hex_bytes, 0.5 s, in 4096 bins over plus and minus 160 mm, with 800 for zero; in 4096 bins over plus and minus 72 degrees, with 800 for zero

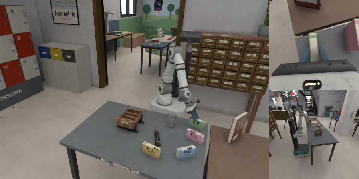R 520 847 1230, 45 83 -33, -58 -1 -81, 34. Base. Camera 926, 0 43 90, 100 -1 0

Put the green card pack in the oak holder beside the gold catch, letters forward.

7E37FB8258037FD7FDBDC800800800
